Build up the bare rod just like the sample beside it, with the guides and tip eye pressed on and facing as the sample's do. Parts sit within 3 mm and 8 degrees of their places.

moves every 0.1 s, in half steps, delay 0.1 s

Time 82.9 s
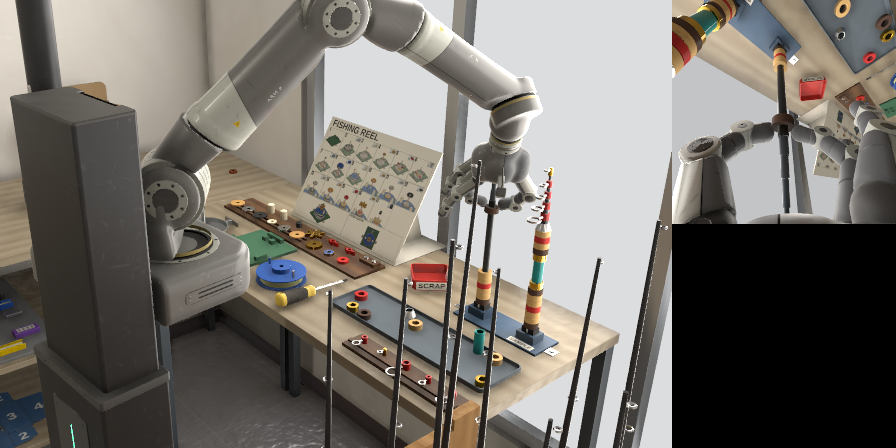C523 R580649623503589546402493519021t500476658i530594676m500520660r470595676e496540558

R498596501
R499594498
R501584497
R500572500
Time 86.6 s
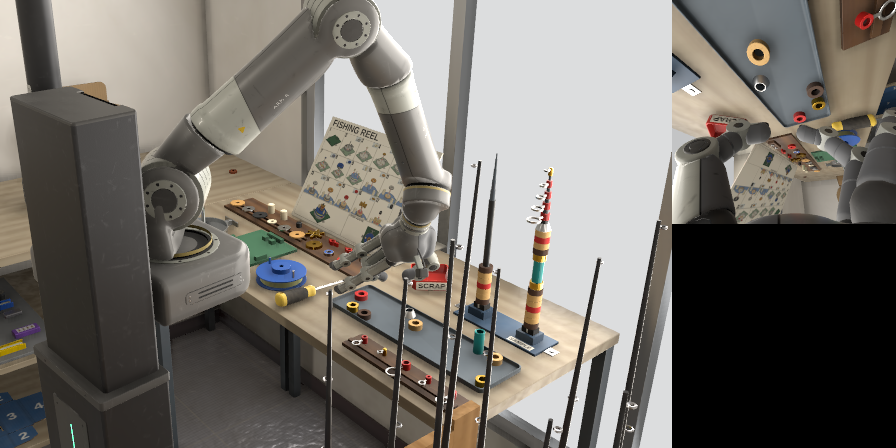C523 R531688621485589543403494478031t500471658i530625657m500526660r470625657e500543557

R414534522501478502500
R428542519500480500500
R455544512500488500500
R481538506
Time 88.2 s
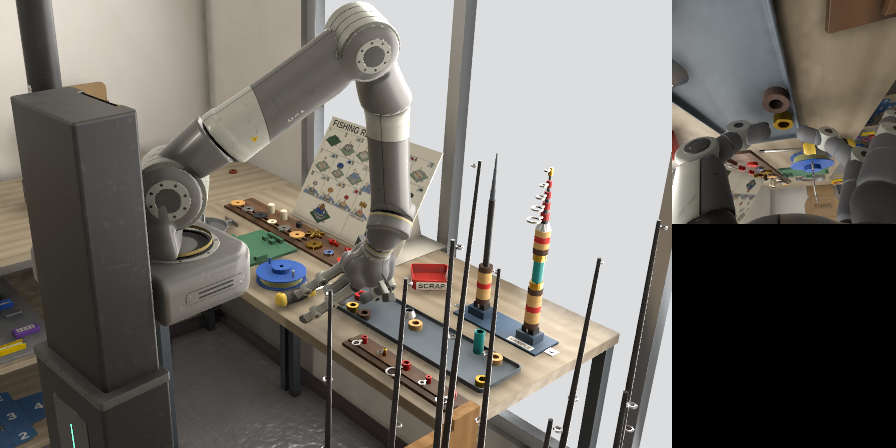C523 R510706627476589539409493459031t500471658i530625657m500526660r470625657e508554564

hold
hold
hold
Rt500505500m500495500
hold
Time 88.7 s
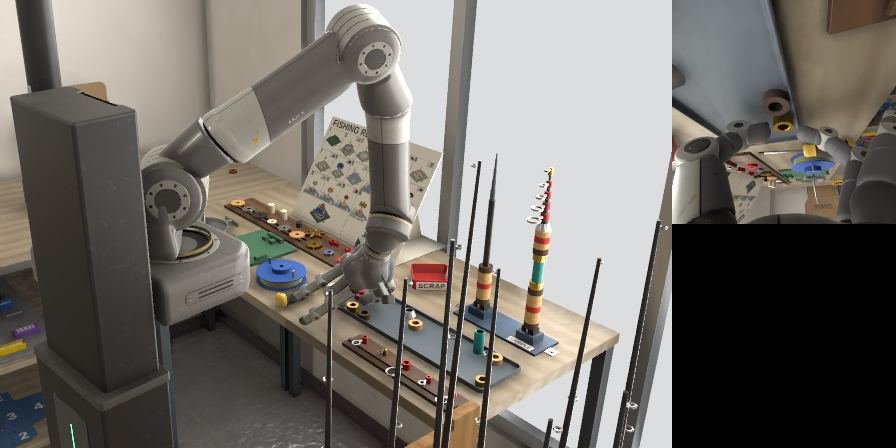C523 R510707627476589539409493459031t500471658i530625657m500526660r470625657e509555564

Rt500505500m500495500
Rt500503500m500495500
Rt500503500m500495500
Rt500503500m500495500
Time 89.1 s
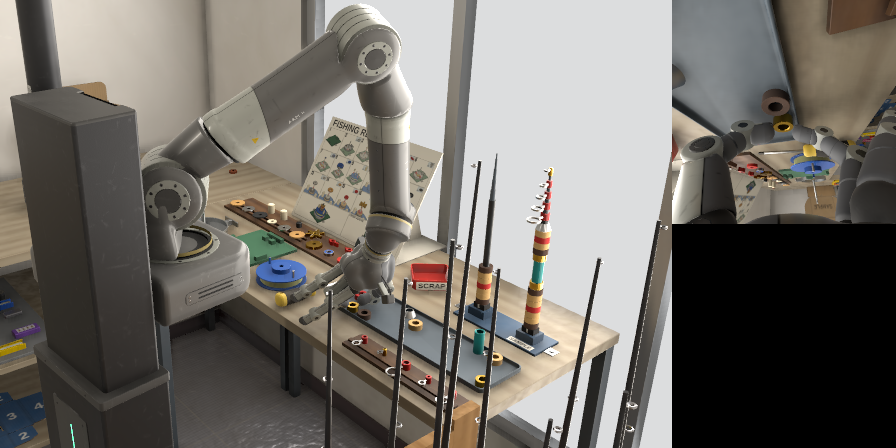C523 R510707627476589539409493459020t500476658i530625657m500520660r470625657e509555564

Rt500499500m500499500
Rt500500499i500499501m500497498r500499501
Rt500502497i500496504m500494496r500496504
Rt500504497i500491507m500493496r500491507
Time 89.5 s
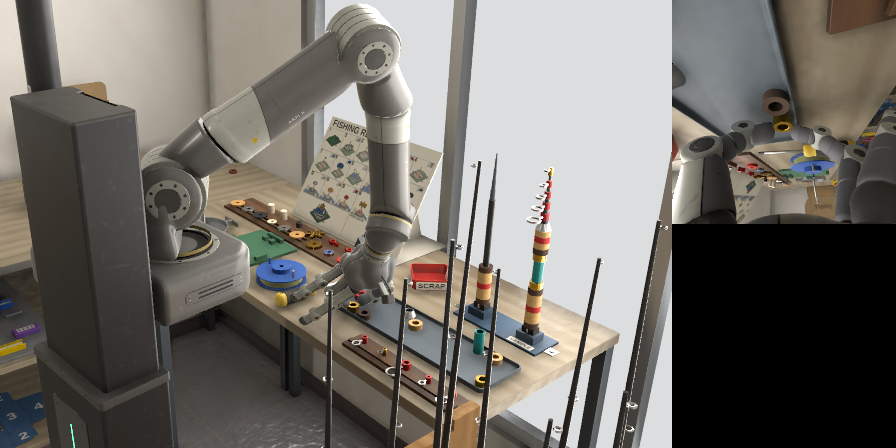C523 R510707627476589539409493459019t500476658i530625657m500519660r470625657e509555564

R500490500i500491507r500491508
R500474500t500506498i500492506m500492497r500492506
R502454499i500492506r500492506
R506436498498502501500i500492505r500492505
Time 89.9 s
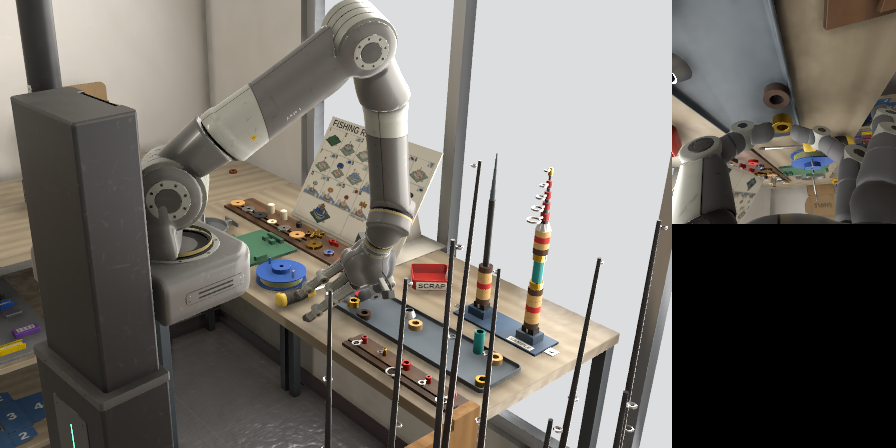C523 R510703627476589539409493459019t500476658i530615665m500518660r470615665e507553564

R516422496498506501500i500492505r500492505
R529414492501510502500i500492505r500492505
R542414491501512502500i500492505r500492505
R554416489500514500500i500492505r500493504
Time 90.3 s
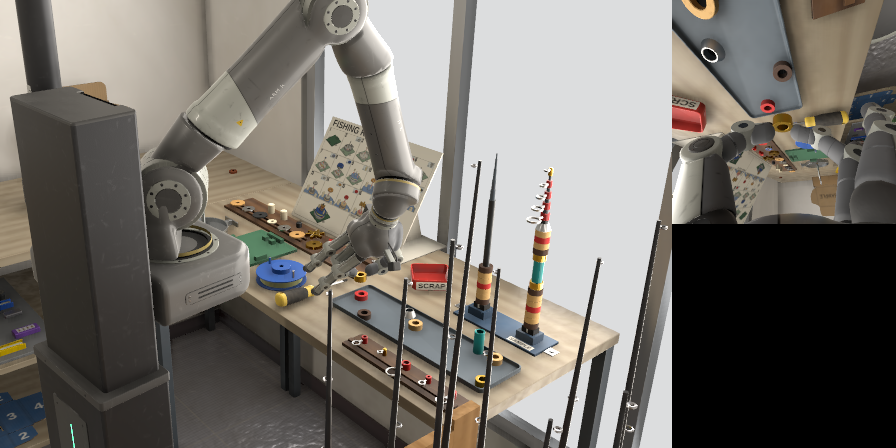C523 R514685626478589540407493464018t500477658i530605671m500518660r470605671e495540564

R558416489500516500500
R559416487501518502500e460468482
R561418486501518502500i500499500r500498501e464474480
R559418487500518500500e466478486
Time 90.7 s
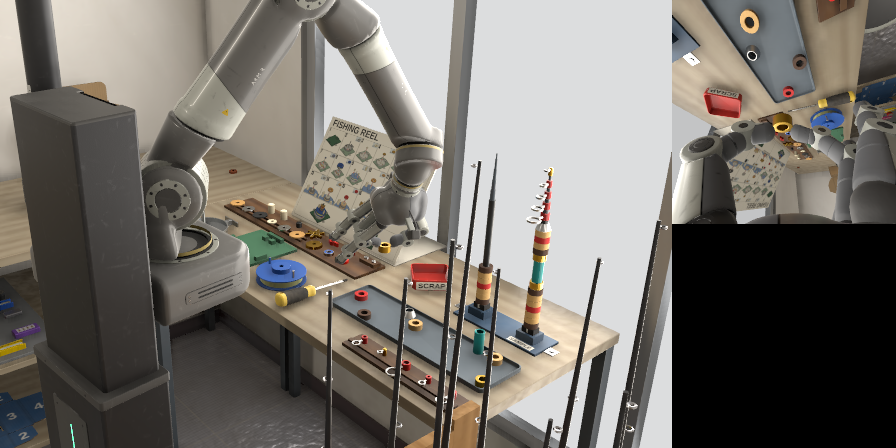C523 R527667623483589543403493477018t500477658i530599675m500518660r470600675e484531561

R558416489500516500500
R560416488500516500500i500498500r500498501
R561418486500518500500
R560418488500518500500i500497501
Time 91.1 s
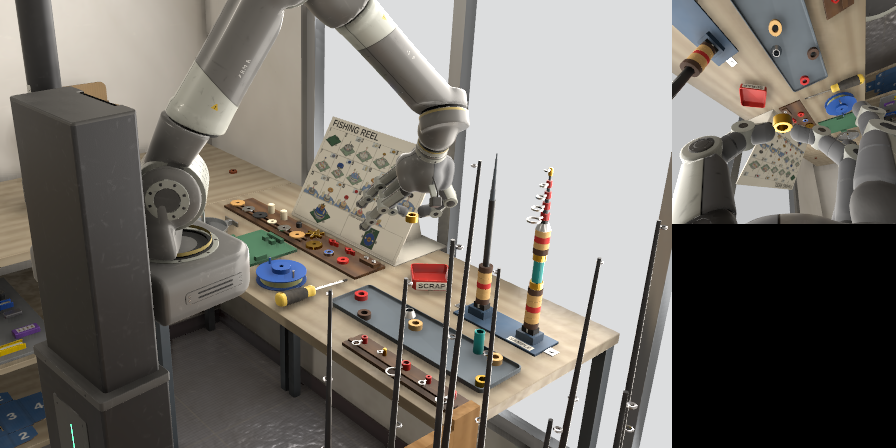C523 R540648620489589544401493490018t500477658i530597675m500518660r470598675e477526559

R558418489500518500500
R558418489500518500500
R559418487502518499500
R559416487502516499500
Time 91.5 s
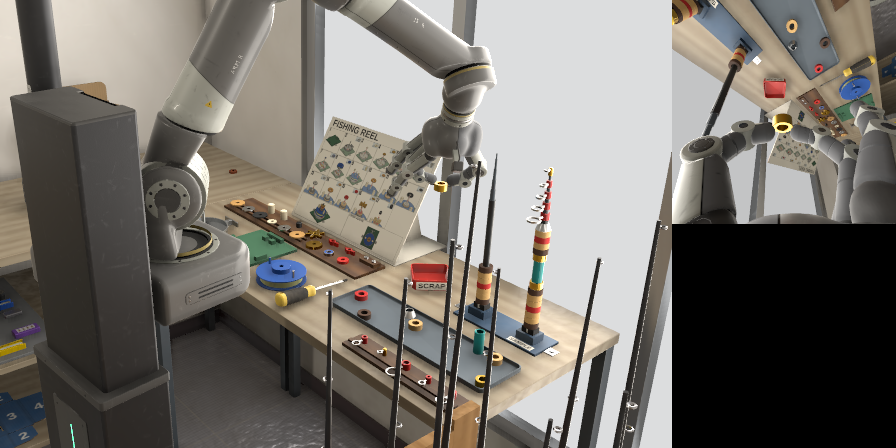C523 R553630617495589545400493504018t500477658i530595676m500518660r470597676e473524558

R562422492500516500500
R566434503500516500500
R568452518500512500500e536518503
R569470530500508500500
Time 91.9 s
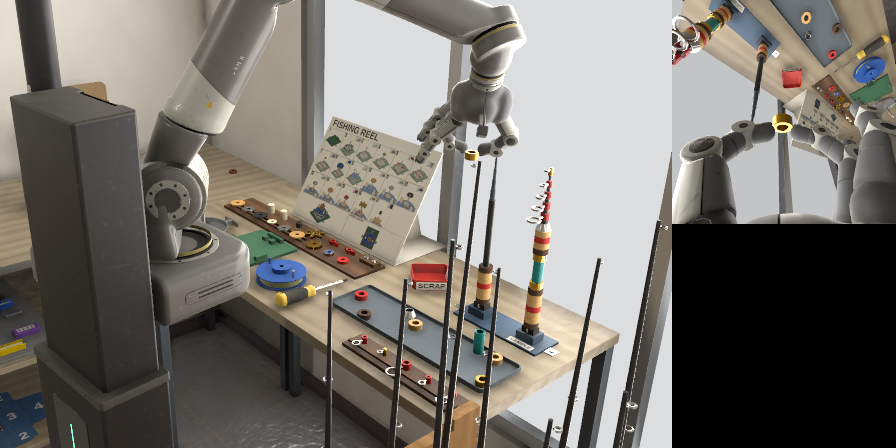C523 R567614616501589546402493516018t500477658i530595676m500518660r470597676e474525559

R561488533
R545500531
R526502522501502497500
hold
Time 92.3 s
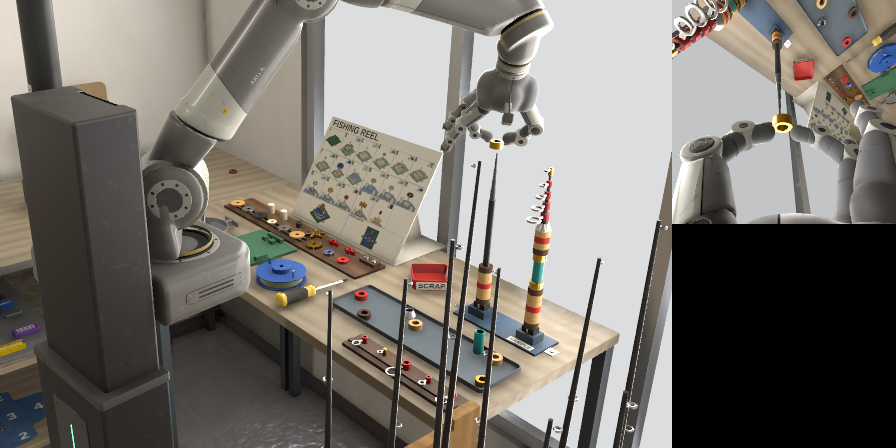C523 R579611623501589545402492518018t500477658i530595676m500518660r470597676e485531561

hold
R500500500
hold
R500510500
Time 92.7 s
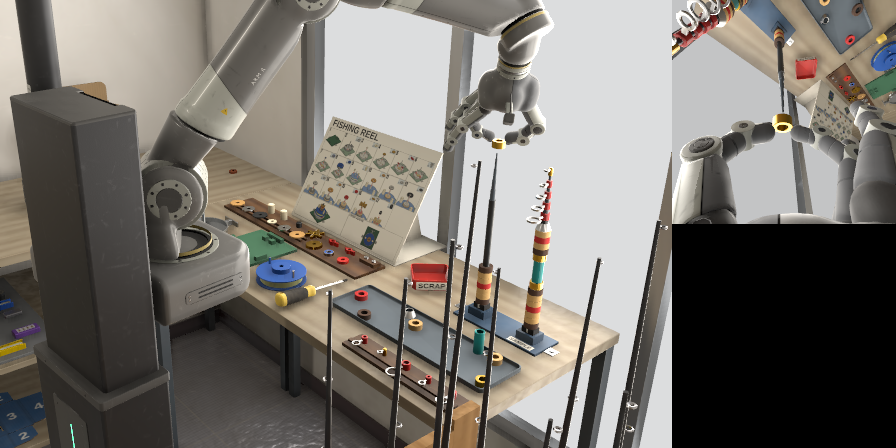C523 R580611623503589546402493519018t500477658i530595676m500518660r470597676e486532562

R496526502
R496540502
R500548500
R499556498
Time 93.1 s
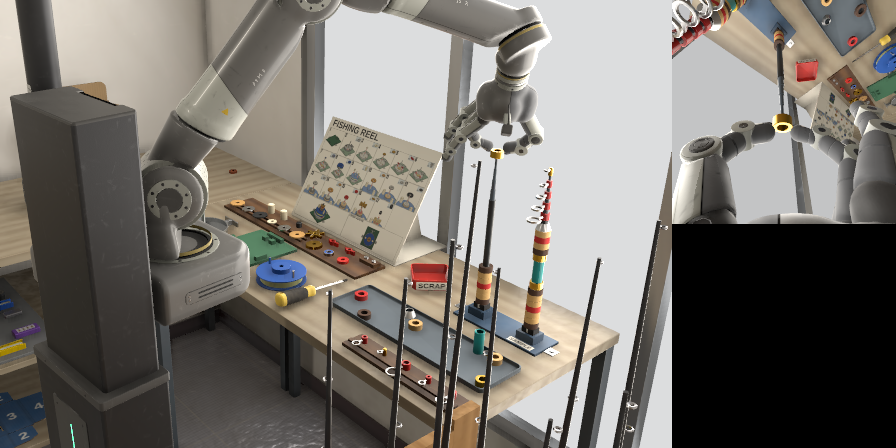C523 R580618623503589546402493519018t500477658i530595676m500518660r470597676e486532562

R499564498
R500568500e521516498
R500568500
R501570497
